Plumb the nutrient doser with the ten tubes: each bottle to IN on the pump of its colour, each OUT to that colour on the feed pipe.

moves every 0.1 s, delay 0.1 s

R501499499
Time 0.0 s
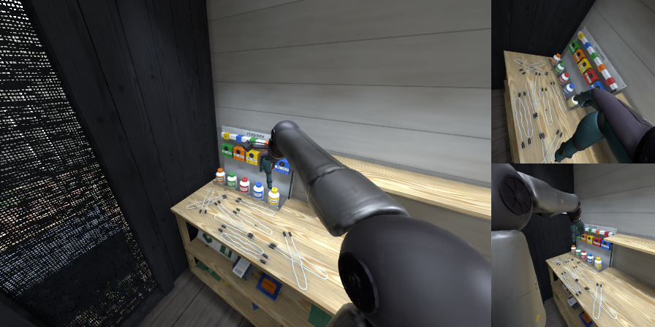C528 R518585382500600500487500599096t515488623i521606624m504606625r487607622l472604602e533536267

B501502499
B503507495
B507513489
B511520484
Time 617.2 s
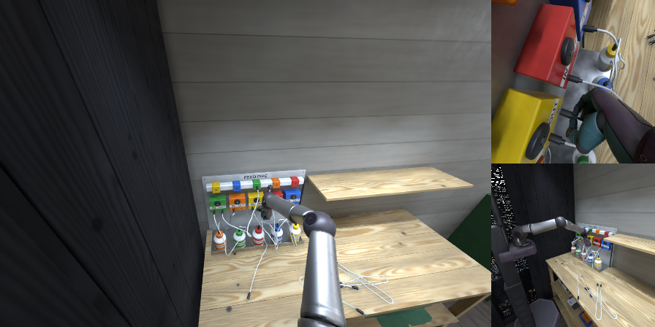C528 R520693445438566543576565510000t518540604i519554606m507543570r490540563l479539557e558607341

R501498499500501500500m500500497
Rt503522484i505477483m500500497r500500497l500500498
Rt503524483i506476481m500500497l500500498
Rt503521486i505479484m500500497r500501497l500500498
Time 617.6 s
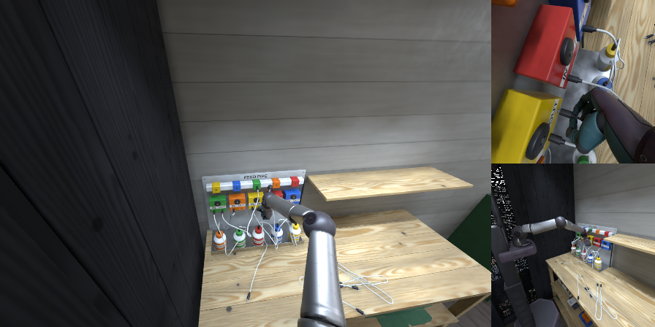C528 R520693445438566543576565510000t519540604i519554606m507544567r490540560l479539554e558607341

Rt502520488i504480486m500500497r500501497l500501498
Rt503522485i505478483
R500498501t504526480i507474478m500501498r500501498
R500498502t504527478i507473476r500501499l500501499
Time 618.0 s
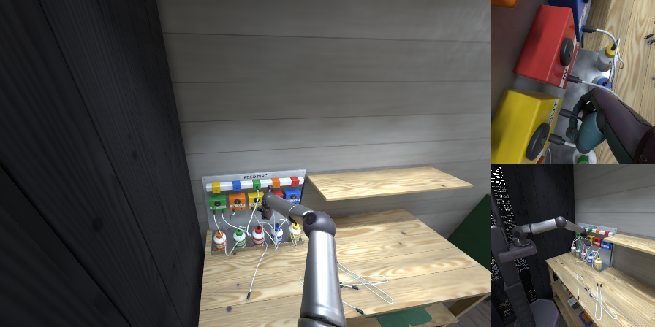C528 R520693445438566543576565510000t519540604i519554607m507544564r490541557l478540552e558607341

R499498505
R498498508t504526479i507473477r500501499l500501499
R498497509l500501500
Rt504525480i507473478
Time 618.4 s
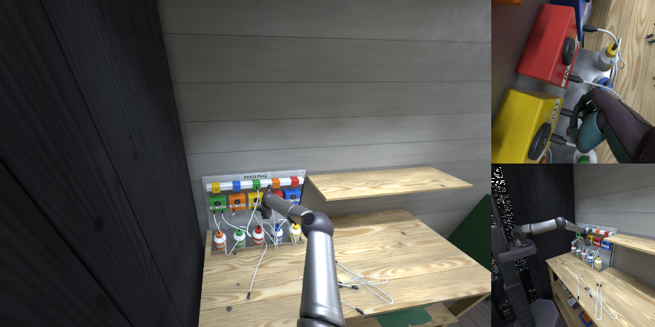C528 R519693447438566543576565509000t519542603i519555606m507545563r490542556l478541551e557608342

Rt504525481
hold
hold
R499496507
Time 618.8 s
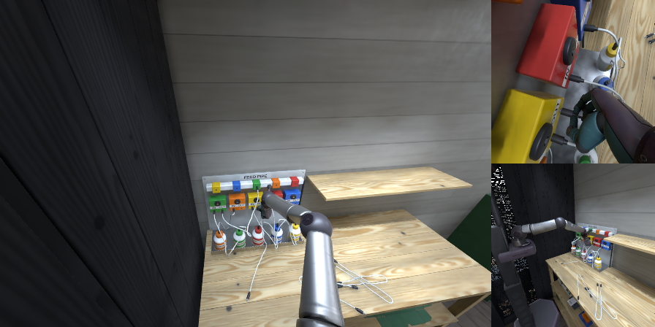C528 R519693448438566543576565509000t519542602i519555605m507545563r490543556l478542551e556609343

R499496507
R499495507
R499495508
hold
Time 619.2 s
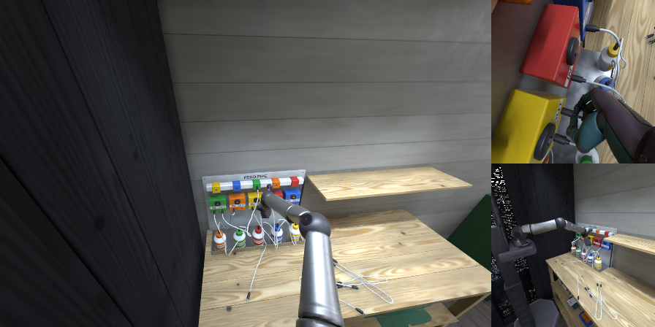C528 R519693448438566543576565509000t519542602i519555605m507545563r490543556l478542551e555610343

hold
Ri507472479
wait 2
R500496501t503522484i506474482
R500496494t503521486i506475484
R500497493t502514492i504483490m500500502r500499502l500499501
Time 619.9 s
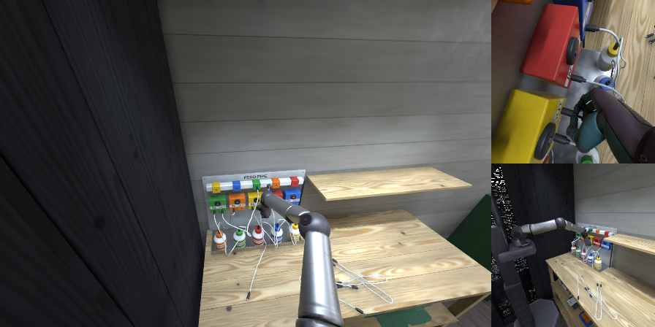C528 R519693448439566544576565509000t519542602i519555605m507545563r490543556l478542551e555610343

R500497494t499499500i500498498m499499506r500499503l501499503
Rt499487504i499510501m500497509r500498508l501497506
Rt499485504i499512501m500499506r500499506l501498507
Rt499485504i498512501m500500505
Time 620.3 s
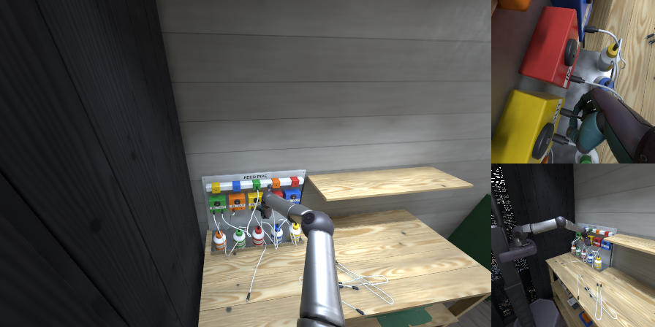C528 R519693446438565543575565510000t518539604i519557607m506543568r490541559l478540554e557607341

Rt499494500i499506500m499502507r500500502
Rt500499499i500501500r500500502l500500502
R500500498i500498500m500501506l500500501
R503497496t500501499m500501504r500500502
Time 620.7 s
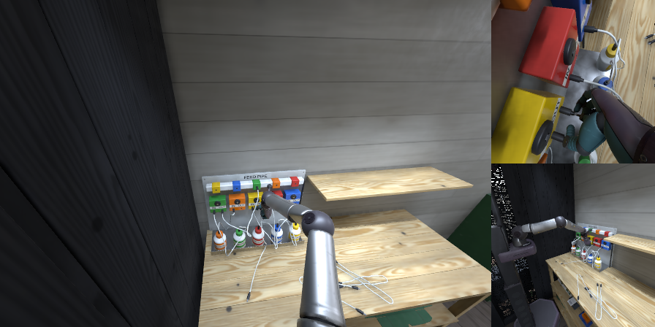C528 R519692446438566543576565510015t517526607i517569608m506543574r490541564l479539559e557607341

R507493492
R513488484e518485491
R517484475
R519483462m500500499
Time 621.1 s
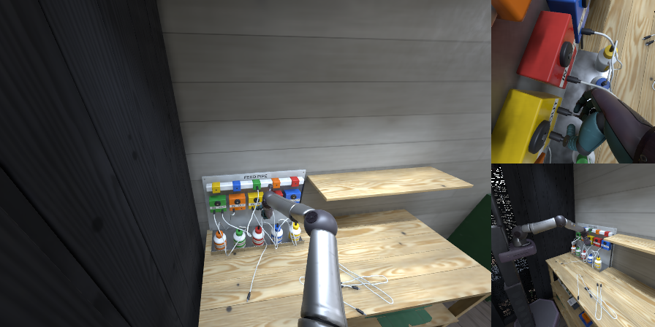C528 R521691444438566543576565510013t517527606i517567608m506544578r490541566l479539560e559604340

R519484451501499500500m500500498
R514488446502495500500e528461471
R509492448503490500500m500500498e527469472
R503497456505485500500m500500498e526481476
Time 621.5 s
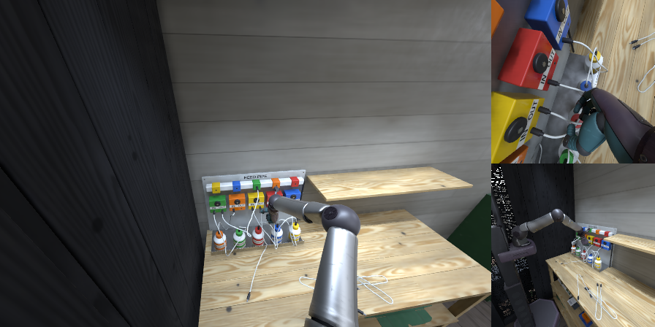C528 R527686430438565543576564512013t517527606i517567608m506544576r490541566l479539560e569591332

R500501465507481499500e525491480
R498504470508478499500e525500483
R497506473508477499500
R496507474508477500500
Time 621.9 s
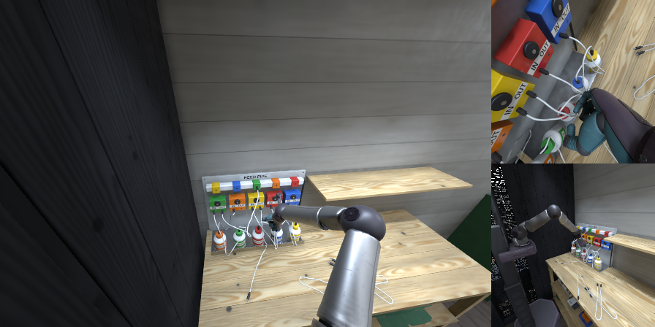C528 R527686417431563535572562531013t517527606i517567608m506544575r490541566l479539560e577586324

R495508475509477500500
R495510475509478500500
R494511476509478500500
R494512476508478499500
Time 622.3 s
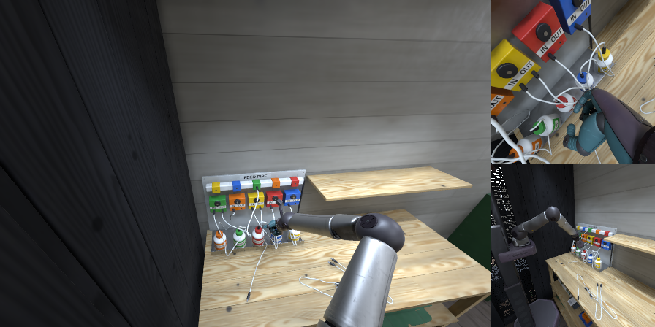C528 R525688408423561521561558554013t517527606i517567608m506544574r490541566l479539560e585589319

R493512477508478499500
R493513477509477499500e534546482
R492513478509477500500
R492514478509477500500
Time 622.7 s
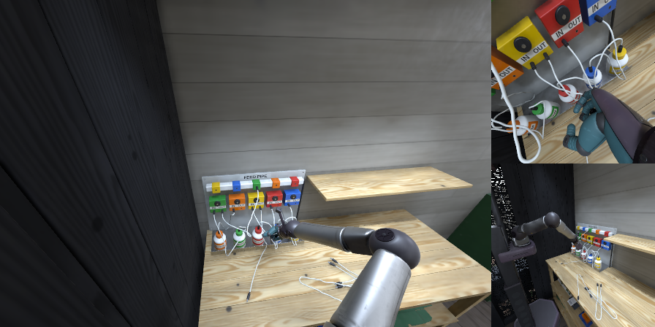C528 R523693400420560507545551573013t517527606i517567608m506544574r490541566l479539560e595599315

R492514479509478500500
R491515479509478499500
R491515480509478499500
R490516480509477499500
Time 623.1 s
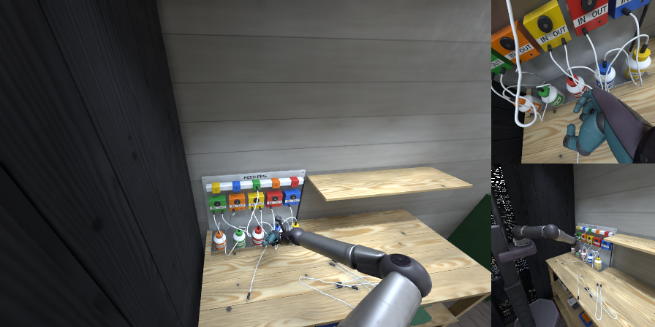C528 R520698393421561492524543587013t517527606i517567608m506544574r490541566l479539560e604617308

R491516480508477500500e506554484
R490517480508477500500e502552486
R490517480509477500500e499547488
R489517481509477499500e496541491
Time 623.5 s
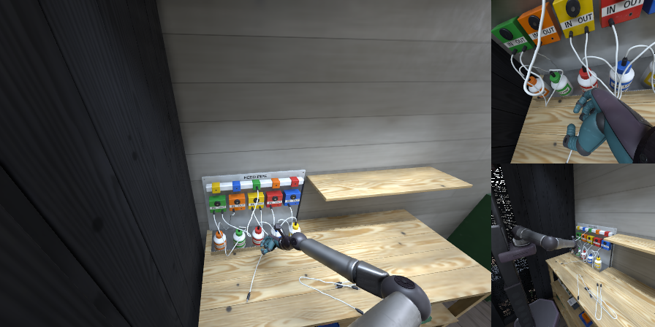C528 R517703386425562477500534594013t517527606i517567608m506544574r490541566l479539560e607634303

R489517481509478499500
R489518481509478499500
R490518482509478499500
R489519482509477499500
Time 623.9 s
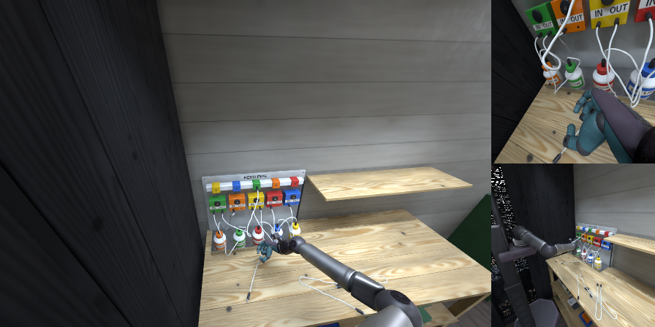C528 R514710379433566466476524594013t517527606i517567608m506544574r490541566l479539560e605647300

R489519482508477499500
R489519483508477500500
R489519483508478500500e489510510
R489520483509478500500e490500516
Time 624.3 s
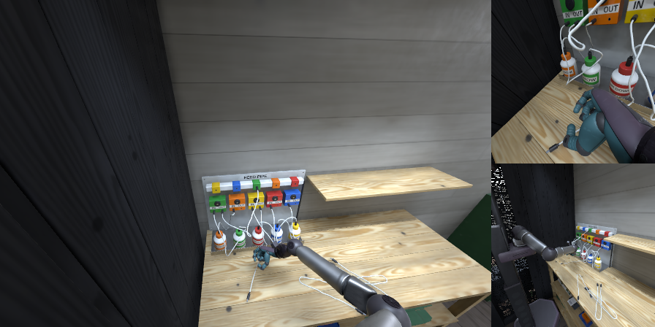C528 R511716373444570456452516586013t517527606i517567608m506544574r490541566l479539560e602655301

R489520483509478499500e490497517
R489520484509477499500e489495520
R490520484509477499500e488492522
R490521485509478499500e486493523
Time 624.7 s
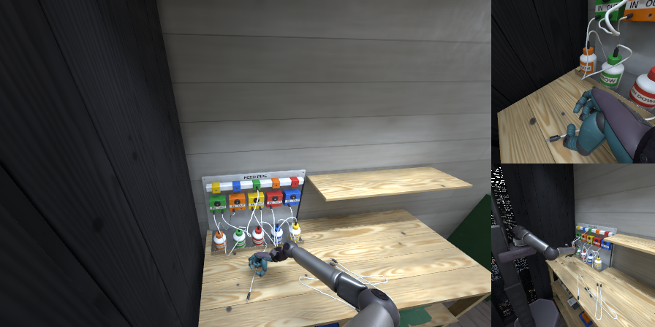C528 R508723367457575450431508572013t517527606i517567608m506544574r490541566l479539560e598655306

R490522485509478499500e485494522
R490523486508478499500e483497521
R491521487508479500500e482497522
R494515491506485500500
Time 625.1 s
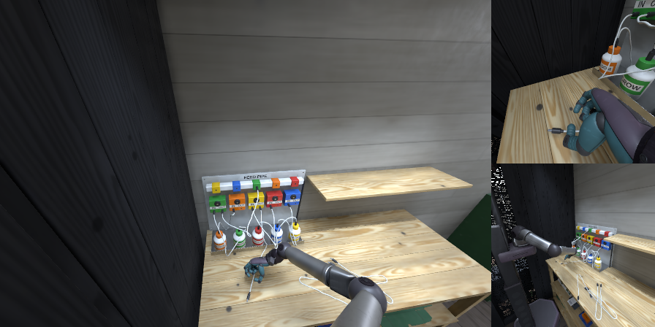C528 R505731363471581449415503552013t517527606i517567608m506544574r490541566l479539560e593653314

hold
hold
hold
hold
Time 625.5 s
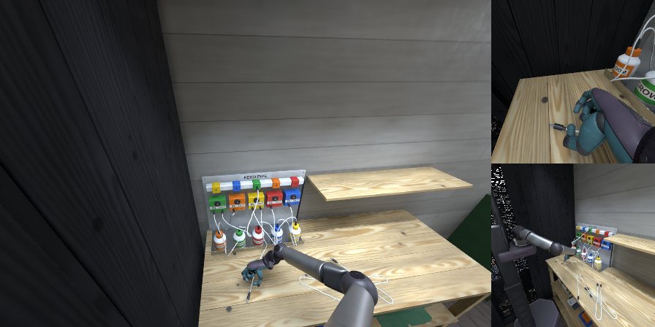C528 R504735361478583450409500541013t517527606i517567608m506544574r490541566l479539560e591652317

hold
Re498494505
Re497488509
R500501499500499500500e495484512
R497512496501496500500e490492513
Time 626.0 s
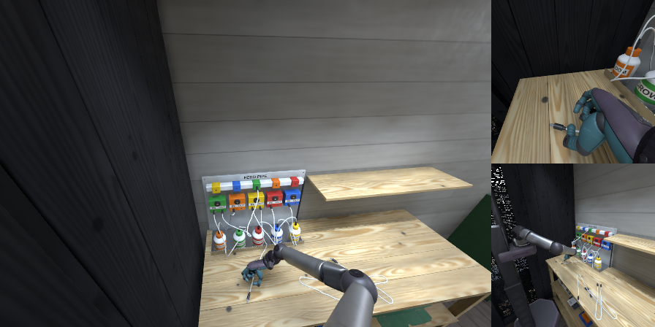C528 R504735361478583450409500541013t517527606i517567608m506544574r490541566l479539560e590651318

R496524493503493499500
R495525492503493500500
hold
R499505497501498500500
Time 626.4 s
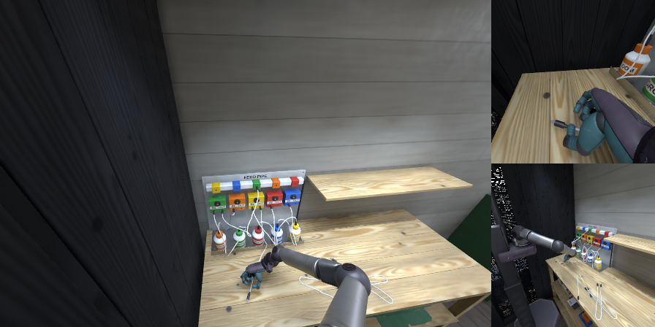C528 R503741359481584450406500535013t517527606i517567608m506544574r490541566l479539560e587650322

R500501499
hold
hold
R500499499
Re497492506
